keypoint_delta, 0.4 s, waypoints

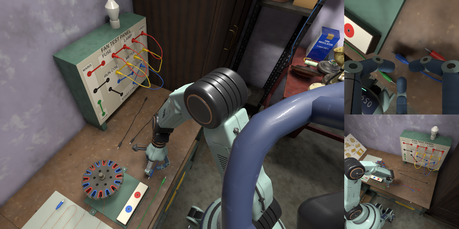R -45 815 353, -16 94 -31, 41 35 84, 27, tips 0 -21 133, 19 11 133, -18 11 133. Base. Camera 852, 4 77 63, 100 -5 0

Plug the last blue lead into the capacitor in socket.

R492536489498498496502501503i500500500m500500500 B500500500
